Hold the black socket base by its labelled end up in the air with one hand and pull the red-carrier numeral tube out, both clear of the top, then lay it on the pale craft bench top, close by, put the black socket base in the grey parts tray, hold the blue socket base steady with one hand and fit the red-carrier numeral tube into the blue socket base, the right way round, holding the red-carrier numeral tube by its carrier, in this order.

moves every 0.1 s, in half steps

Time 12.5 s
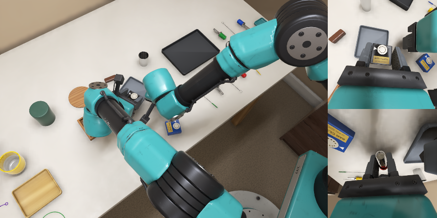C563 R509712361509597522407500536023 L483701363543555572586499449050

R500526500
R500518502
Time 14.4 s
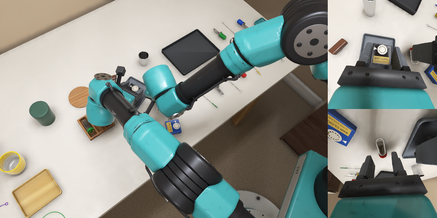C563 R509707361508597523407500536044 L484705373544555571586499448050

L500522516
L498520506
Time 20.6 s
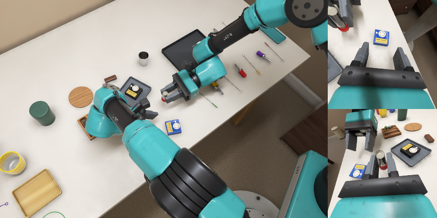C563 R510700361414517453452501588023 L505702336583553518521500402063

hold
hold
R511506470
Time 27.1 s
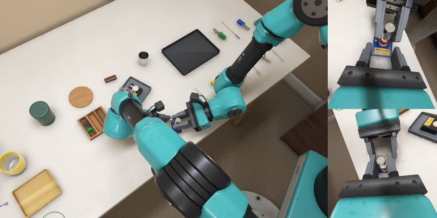C563 R519706339411542481479500598023 L516711339583553518522500402049

R500514502
R500510502
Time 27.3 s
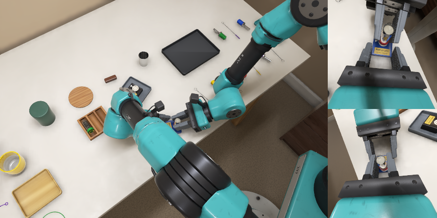C563 R519707339411542481479500598023 L516711339583553519522500402049

R500512500
R498514500500498498500
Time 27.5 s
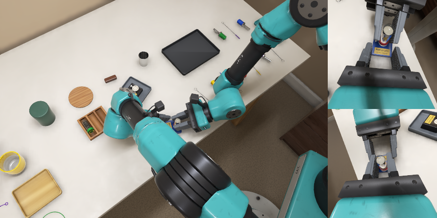C563 R519708339411541481479500598023 L516711339583553519522500402049

R498516498
R496518498
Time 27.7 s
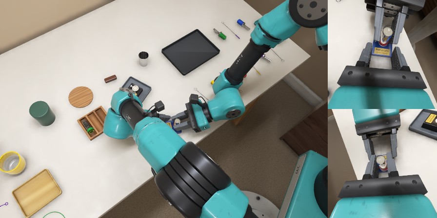C563 R519708339411542481479500598023 L516711339583553519522500402049

hold
hold
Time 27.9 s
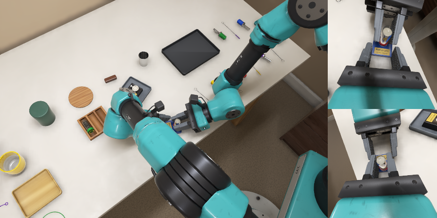C563 R519709339411542480478500598023 L516711339583553519522500402049

hold
R498504500
R500496500
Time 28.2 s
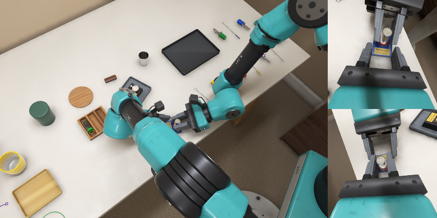C563 R519709339411542480478500598023 L516711339583553519522500402049

hold
hold
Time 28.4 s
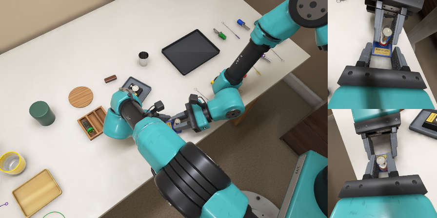C563 R519709339412542480478500598023 L516711339583553519522500402049

hold
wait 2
R500502500500500500517 L500502500500502502511
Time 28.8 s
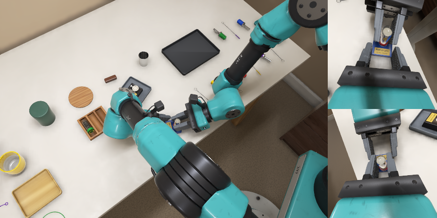C563 R519709339412542480478500598023 L516711339583553519522500402049

hold
hold
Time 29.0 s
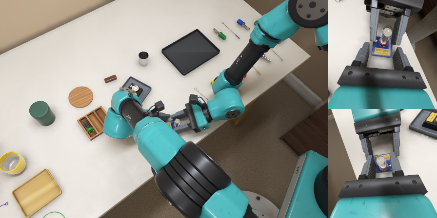C563 R519709339412542480478500598037 L516711339583553518521500402060

hold
R504496500 L496496498
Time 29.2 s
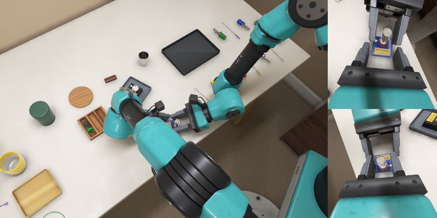C563 R519709339412542480478500598040 L516711339583553518521500402060

R522480504 L478480496
R542462509 L458462491
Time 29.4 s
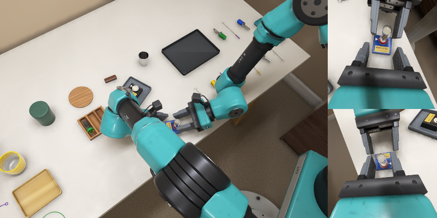C563 R522706339412542480478500598040 L513708338583553518521500402060

R556448513 L444448487
R562442513 L438442487
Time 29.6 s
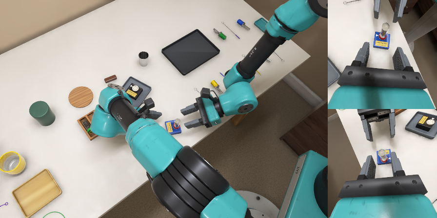C563 R529700341412542481479500598040 L506702337583553518521501402060

R554448511 L444446489
R542460509 L458460491
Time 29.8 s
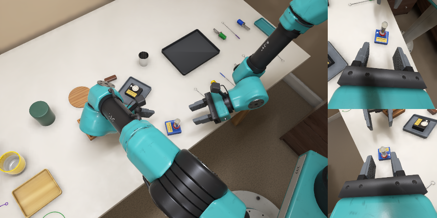C563 R534695342412543481479500598040 L500697336583553518521501402060

R524478504 L478478494
R508492502
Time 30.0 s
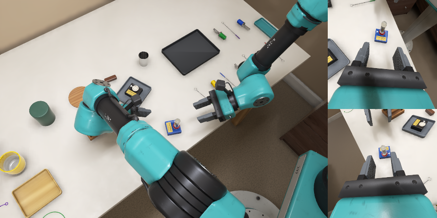C563 R537693342412543480478500598040 L499695335583553518521500402060

L498500500
hold
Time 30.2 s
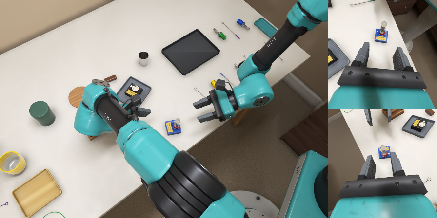C563 R536693343412542480478500598040 L499695335583553518521500402060

hold
hold
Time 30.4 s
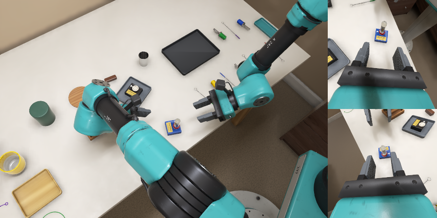C563 R536693342412542480478500598040 L499695335583553518521501402060

hold
hold
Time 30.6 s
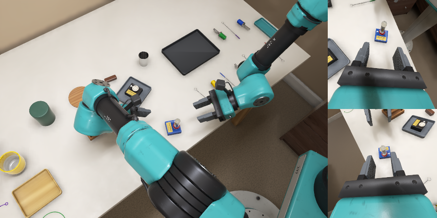C563 R536693342412542480478500598040 L499695335583553518521501402060

hold
hold
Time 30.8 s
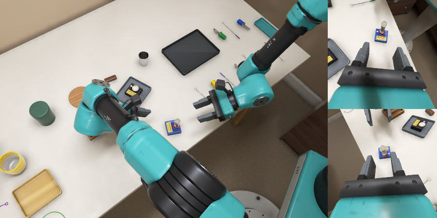C563 R536693342412542480478500598040 L499695335583553518521501402060

done
